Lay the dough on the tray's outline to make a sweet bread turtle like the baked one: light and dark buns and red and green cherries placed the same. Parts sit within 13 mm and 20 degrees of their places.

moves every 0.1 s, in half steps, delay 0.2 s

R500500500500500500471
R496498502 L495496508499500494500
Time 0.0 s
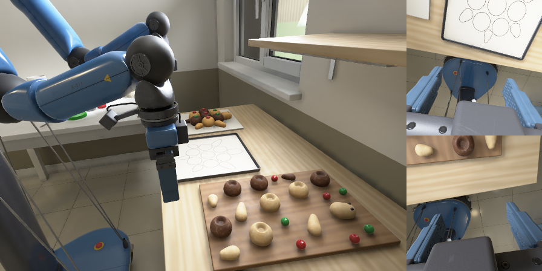C525 R482572343500600500522500402094e405528358 L467556450500600500522500402094e392523462

R491494507500500498500 L488492519501498486500
R481490514 L473488538502498480500
R472488520500500496500 L457480560506496477500
R466486523 L448474573508496479500
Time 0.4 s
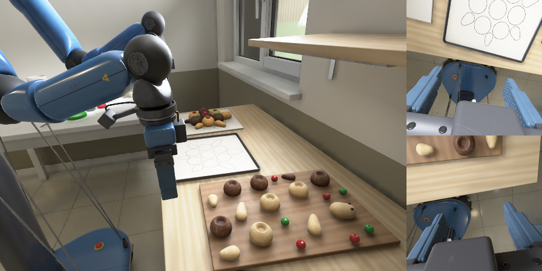C525 R481571344501600500522500402080e404528358 L465555453507600500522499403094e388525463

R462484525500500496500 L446472579508496481500
R464484525500500496500 L446474579508494481500
R466486525500500496500 L448474577508494481500
R466486523500500496500 L448474577506496481500
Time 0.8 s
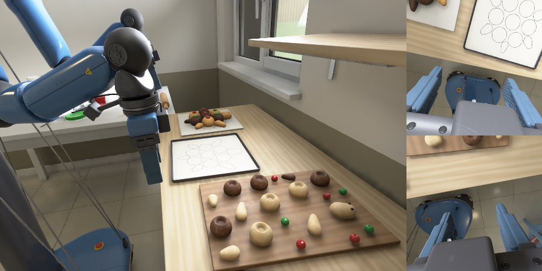C525 R473568349504600500522499402065e396531360 L454549469523597506525500403094e373531468

R466486523500500496500 L448474579506496479500
R466486525500500496500 L446472577508494477500
R466486525500500496500 L448472575508494477500
R472488520500500496500 L457478562506496481500
